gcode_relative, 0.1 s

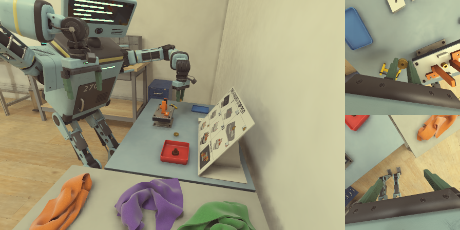R 407 -288 293, 0 0 -100, 0 -100 0, 110. L 526 270 119, 1 0 -100, -27 -96 0, 24. Base. Camera 988 -684 531, -42 79 -45, 87 50 7

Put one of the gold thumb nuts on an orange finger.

T2 G91 G1 X-11.3 Y-13.3 Z15.4 A0.1 B0.1 C2.5 S14.1
